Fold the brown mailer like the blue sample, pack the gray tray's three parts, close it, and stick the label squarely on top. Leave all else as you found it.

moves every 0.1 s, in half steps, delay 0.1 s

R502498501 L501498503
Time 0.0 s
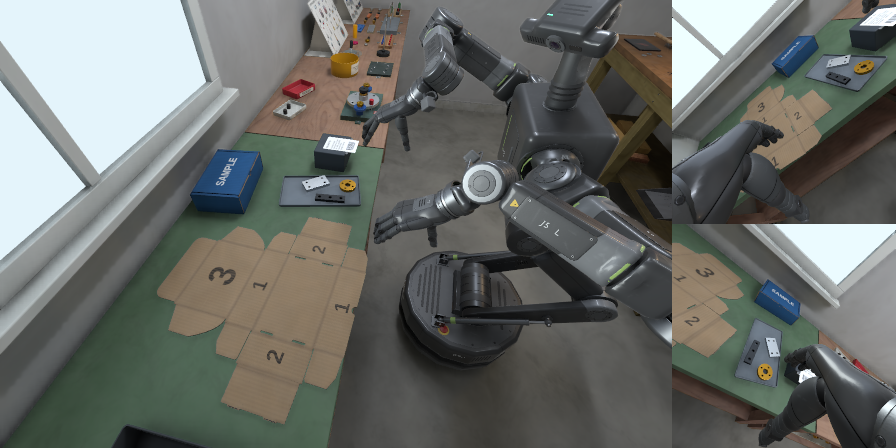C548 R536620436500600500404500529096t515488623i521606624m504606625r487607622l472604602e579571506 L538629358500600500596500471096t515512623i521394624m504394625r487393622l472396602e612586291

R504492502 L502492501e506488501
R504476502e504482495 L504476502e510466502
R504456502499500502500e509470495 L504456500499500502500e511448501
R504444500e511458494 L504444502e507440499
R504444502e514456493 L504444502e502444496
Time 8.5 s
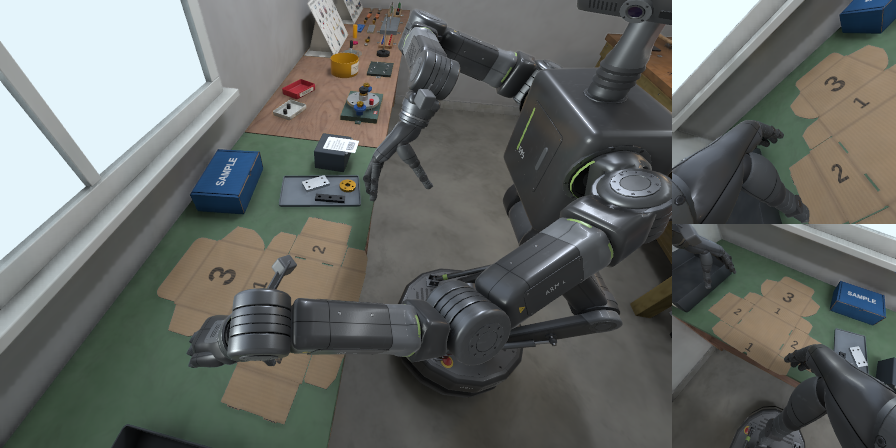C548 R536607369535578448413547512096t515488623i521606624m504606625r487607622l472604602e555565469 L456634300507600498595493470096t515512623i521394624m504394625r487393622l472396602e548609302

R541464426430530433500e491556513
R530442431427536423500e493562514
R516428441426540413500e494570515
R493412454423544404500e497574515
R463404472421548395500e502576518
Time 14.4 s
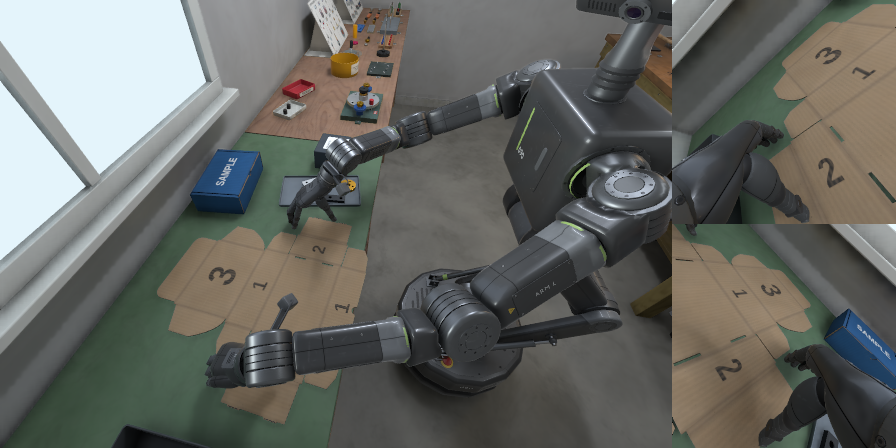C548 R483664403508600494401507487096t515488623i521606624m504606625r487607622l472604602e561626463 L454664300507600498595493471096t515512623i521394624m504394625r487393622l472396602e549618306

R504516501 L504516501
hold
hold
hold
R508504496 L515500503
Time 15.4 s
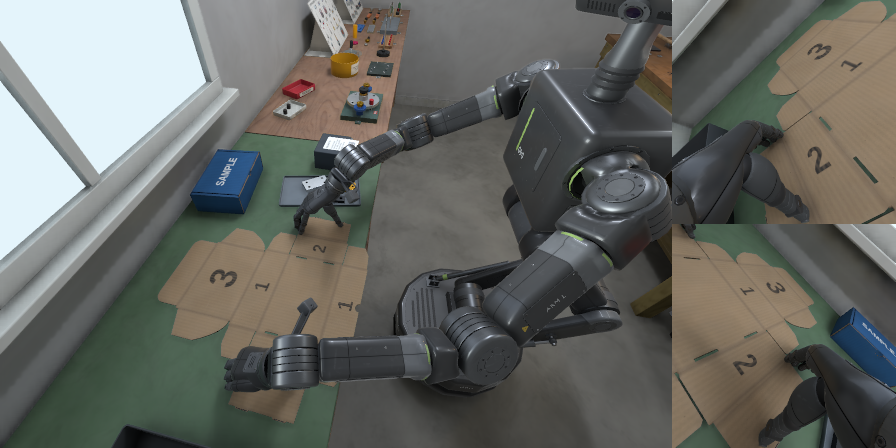C548 R490666399507600494401506487096t515488623i521606624m504609625r487607622l472604602e563628464 L464666299506600498596494473096t515512623i521393624m504391625r487393622l472396602e558628300

R568500481m501496501 L590498479501492498500
R567500483m501495502 L586498481501492498500i500502501m500504501
R558500486499498497500 L573498485499494497500
R546498490m501495501 L555494487499496497500
R523484499501498498500m501494501 L530480492
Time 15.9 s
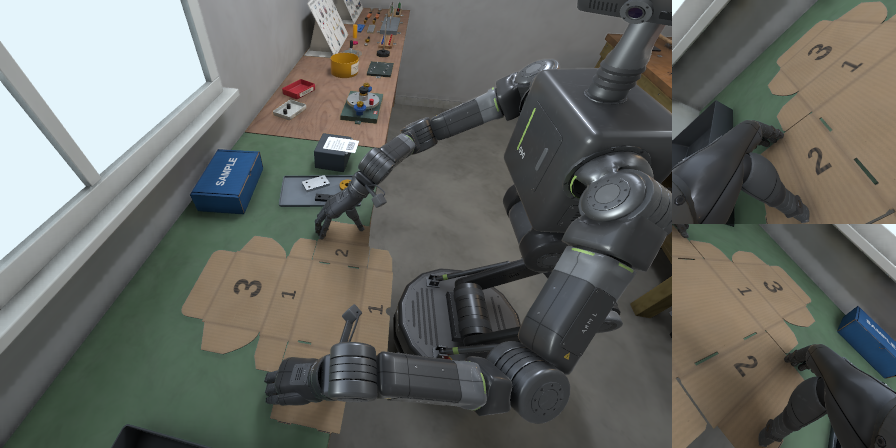C548 R505666395507600494401506485096t515488623i521606624m504609626r487607622l472604602e568634467 L484666294506600499597494478096t515512623i521394624m504393625r487393622l472396602e577637288

R503468507500498500500m501494501 L508466498503500499500m500503501
R493460514499496504500m500497500 L503466514507500500500i500499500m500501500
R491464516500494510500m499502499 L510476528512500501500m500498500
R494470513500494514500m499503499 L523482552519500504500m500498499
R498476511499494516500 L535486573528502505500
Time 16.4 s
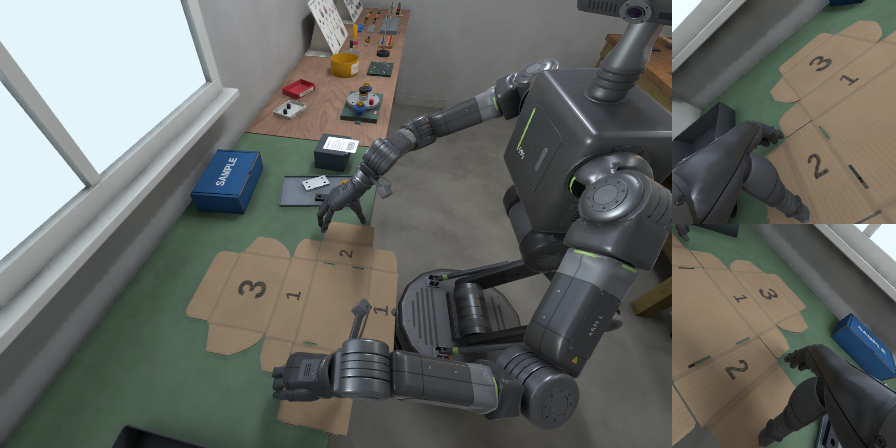C548 R505659397503600495402502482096t515488623i521606624m504604626r487607622l472604602e567632469 L487661297506600505598495479096t515512623i521395625m504395626r487393622l472396602e580637286

R499480512500494514500e504494522 L541488586534502504500
R498482511500492514500m500501500 L542486587534502504500
R495482511499492516500 L541486586534502504500
R498484511499492516500 L541488586535502505500
R498484511500494514500 L541488586535502505500
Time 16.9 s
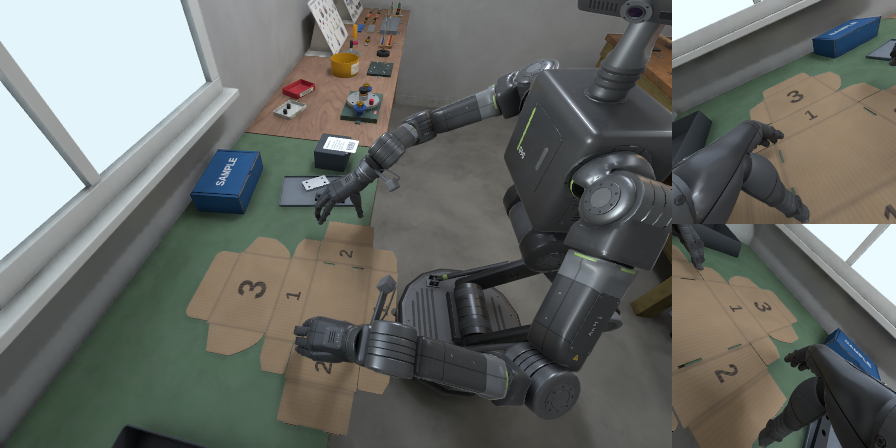C548 R503655399490599494404489476096t515488623i521606624m504606625r487607622l472604602e569631475 L497658319502595532597506477096t515512623i521396625m504394625r487393622l472396602e588646290

R496484509500494514500 L540488583533502505500
R496484509499494516500 L541490586533502505500
R498484511499494516500 L538490579531502504500
R500488507500496510500 L526492554521500502500
L510494521509500501500
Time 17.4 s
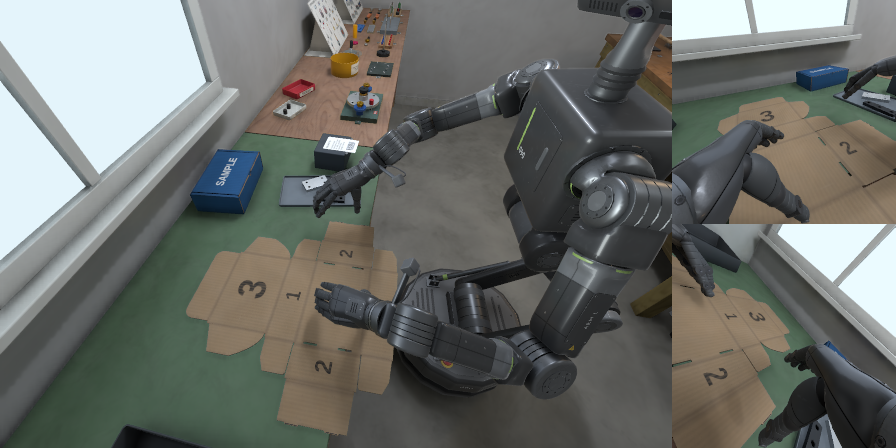C548 R501651401478597493407476471096t515488623i521606624m504606625r487607622l472604602e571632479 L506655340499582557596516479096t515512623i521396625m504394625r487393622l472396602e597656300

hold
hold
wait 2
L503498502
L503500502
hold
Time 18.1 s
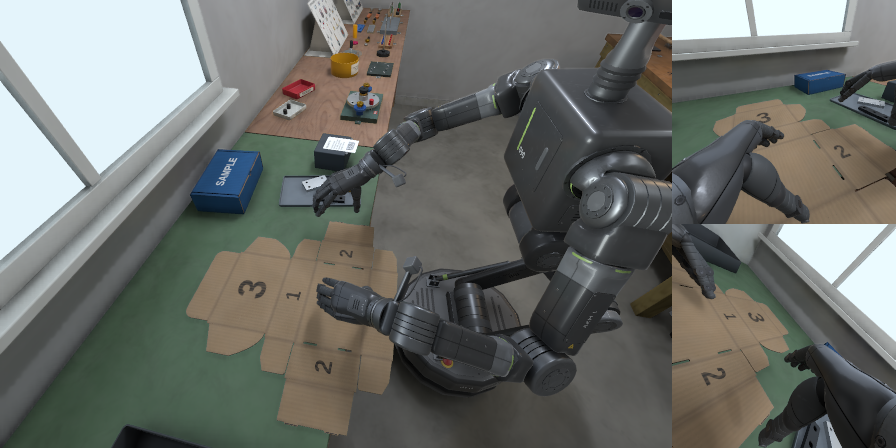C548 R501651402477597493407476470096t515488623i521606624m504606625r487607622l472604602e571632480 L507655341499581559596517479096t515512623i521396625m504394625r487393622l472396602e598657301

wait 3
Ri501500500r500492501l500499501
Ri502500500m501500500r500462496l502480507
Ri502500500m502500500r502438471l505448498
Rr502449450l507439471
Rr503477452l505461452
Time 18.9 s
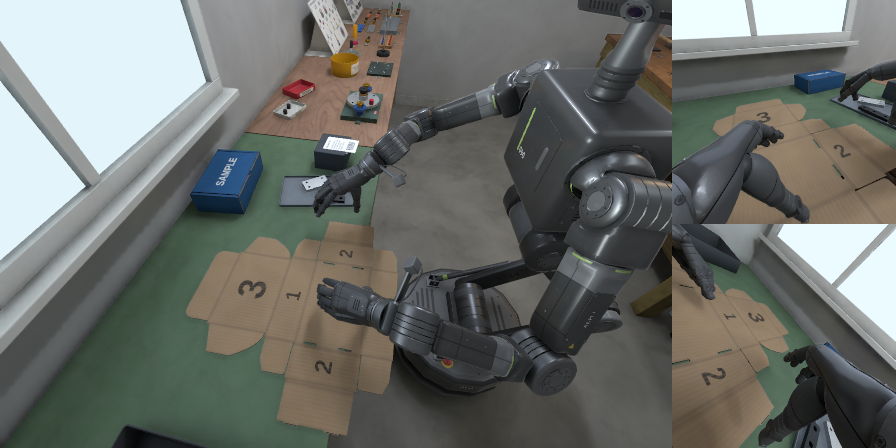C548 R501651401477597493407476470096t515488623i523606624m505606625r487563614l474577609e571632480 L507655341499581559596517479096t515512623i521396625m504394625r487393622l472396602e599657301

Rl502488465
Rr500500492l500501484
Rr500500498l501500497
Rl501500498e506512495
Rl500500498e519536476
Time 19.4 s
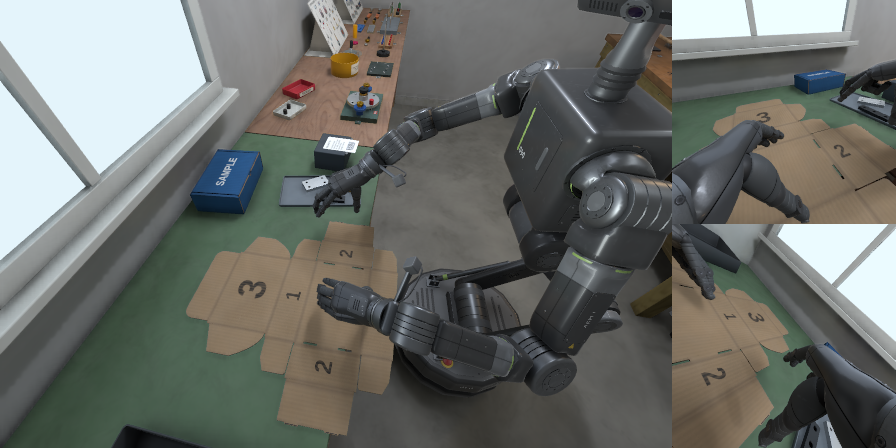C548 R501651402477597493407476470096t515488623i523606624m506606625r490540566l479538562e571632480 L507655341499581559596517479096t515512623i521396625m504394625r487393622l472396602e599657301

R502498501l500500499e528556459
Rl500501499e532560449
Re534558443
R502498501e535554439
Re534548436
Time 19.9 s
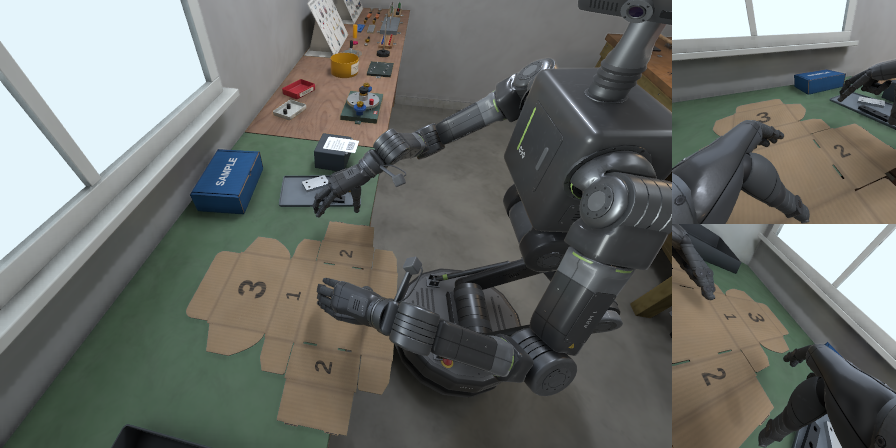C548 R501651401477597493408476470096t515488623i523606624m506606625r490540566l479539560e577643470 L507655341499581559596517479096t515512623i521396625m504394625r487393622l472396602e599657301

Re524532454
R501498503
hold
hold
hold
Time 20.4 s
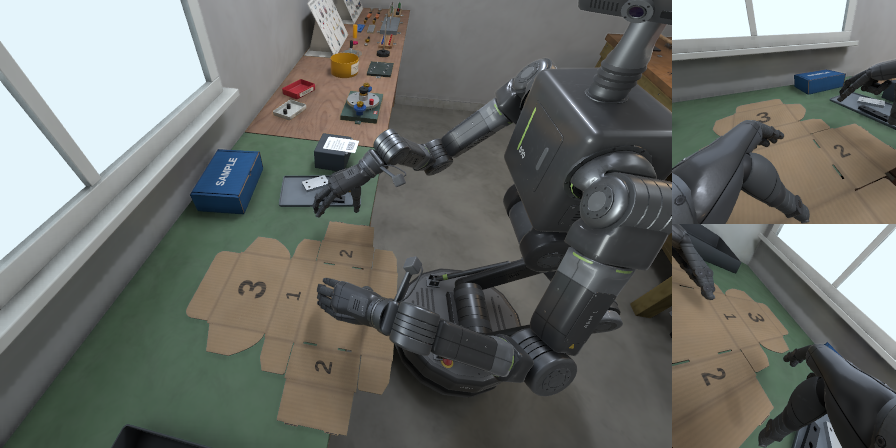C548 R501651402477597493407476470096t515488623i523606624m506606625r490540566l479539560e582650461 L507655341499581559596517479096t515512623i521396625m504394625r487393622l472396602e599657301

hold
R500498500499486509500t500505501i500491501m500494500e502496526 L496512502t500495501i500505501m500505500r500506500l500504502
R497498501499474516500t500511501i500486501m500489500 L489524505500498500500t500490501i500505501r500510500l500507504
R494498501500468522500t500511501i501487500m500488500 L490530508t500492501i500503500m500505500r500505500
R493498500499468523500t500512500i501489500m500488500 L493526507500498500500i500498499m500505500r500504500l500501501
R493500500500466522500t500512500i500488500m500488500 L496522502t500499500i500496498m500505500l501501501
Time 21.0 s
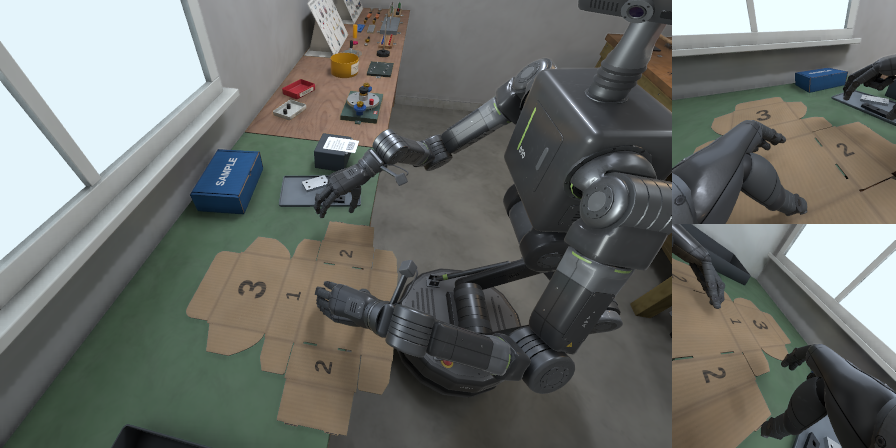C548 R500651401468594488417466455078t515499624i524590625m506594625r490540566l479539560e584649469 L505660342499581559597516480086t515503624i521405627m504400625r488401622l472402606e599658303

R493500500500466522500t500512500i500487500m500488500 L500518500i500495498
R493498500498468521500t500512500i500488500m500488500 L502516501t500492501
R494498501498468521500t500511500i500490500m500488500 L502514501501500503500t499500500i500493498
R493498503500468522500t500510500i500495500m500489500 L503508502500498510500t500501500i500496498
R492498502500468522500t500508500i500497500m500495500 L507504500502498518500
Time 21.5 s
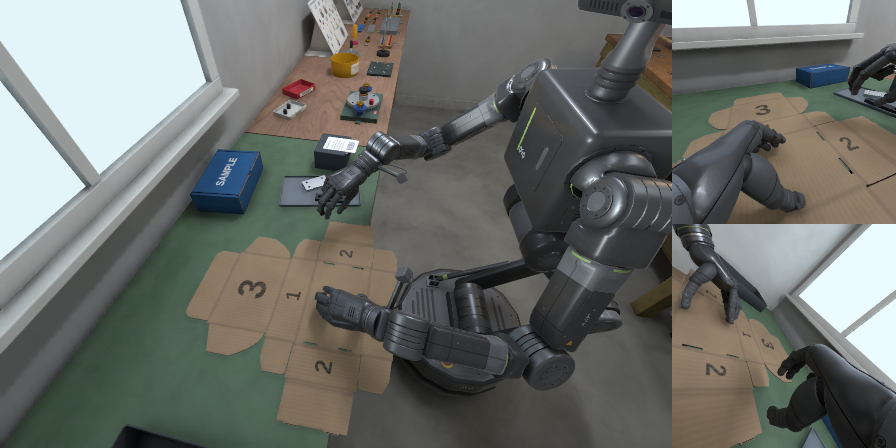C548 R497651400457588478438454436044t515516624i524573625m506576625r490540566l479539560e585647477 L504664342498581559597517480080t515499625i521403627m504404625r488403622l473403606e600659304

R492500502500466522500t500503500m500497500 L509504501504500522500
R492500502498466521500t500499500 L509504501505500525500
R491500503498466521500t500504499i500496499m500496499r500500499l500500499 L509504501505500525500
R491500503498468521500t500502500i500499500m501500500r500499500l501500500 L511504502505500525500t498499500i501493498m500501500l500497499
R489500502500468522500l501500500 L508506503506500526500t498492500i500497499m500503500
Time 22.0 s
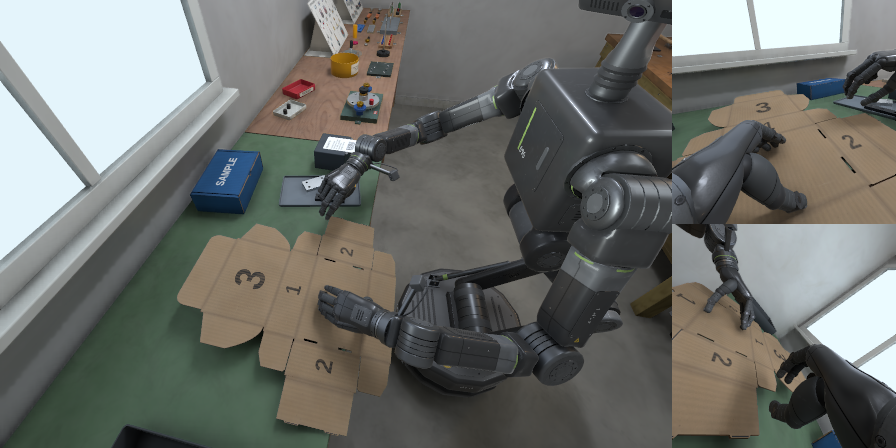C548 R495651400450579465468445423032t515522624i524569625m506569625r490541566l479539559e582637488 L505664342483577562592535482081t517500625i520405627m504404625r488403622l473403606e608661307

R490500500500468522500r500500501 L508506503506500526500t498485500i500501500m500505500l500499500
R488498499499466523500i500501500e492512473 L508506503506500526500t499483501i500503501l500501501
R487500501500466522500 L505504503505500525500t498489501m500502500
R487498501500466522500 L505504503505500525500t497499500i500498499m500499500
R488500497498468521500 L503504502505498525500t496504500i500498499m500498500l500501500
